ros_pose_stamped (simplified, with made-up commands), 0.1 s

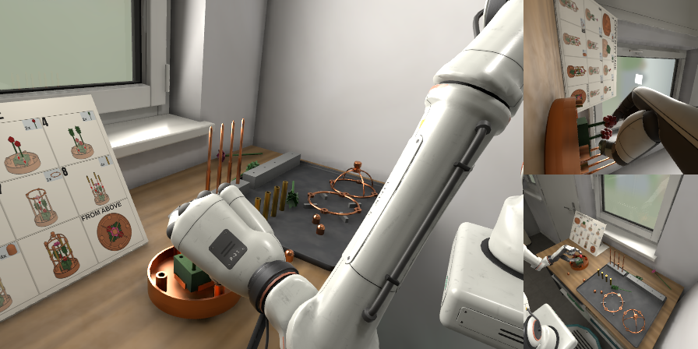R 554 331 105, 61 -72 -33, 73 34 60, 17, tips 22 39 176, 22 91 178, 10 64 90, -15 61 80, -31 60 72. Base. Camera 232 758 412, 44 -82 -36, -86 -50 11
pose: {position: {x: 0.5540, y: 0.3309, z: 0.1047}, orientation: {x: 0.573, y: 0.580, z: -0.055, w: 0.577}}
gripper: {position: 0.0173}
thumb: {thumb_x: 0.0220, thumb_y: 0.0386, thumb_z: 0.1763}
index: {index_x: 0.0222, index_y: 0.0907, index_z: 0.1780}
middle: {middle_x: 0.0097, middle_y: 0.0636, middle_z: 0.0896}
ring: {ring_x: -0.0147, ring_y: 0.0607, ring_z: 0.0796}
little: {little_x: -0.0314, little_y: 0.0597, little_z: 0.0723}
base: {forward: 0.0000, left: 0.0000, turn_left: 0.000}

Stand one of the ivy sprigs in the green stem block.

pose: {position: {x: 0.5431, y: 0.3425, z: 0.1162}, orientation: {x: 0.574, y: 0.581, z: -0.057, w: 0.574}}
gripper: {position: 0.0276}
thumb: {thumb_x: 0.0211, thumb_y: 0.0317, thumb_z: 0.1762}
index: {index_x: 0.0212, index_y: 0.1007, index_z: 0.1779}
middle: {middle_x: 0.0092, middle_y: 0.0609, middle_z: 0.0979}
ring: {ring_x: -0.0142, ring_y: 0.0575, ring_z: 0.0855}
little: {little_x: -0.0308, little_y: 0.0569, little_z: 0.0786}
base: {forward: 0.0000, left: 0.0001, turn_left: 0.000}
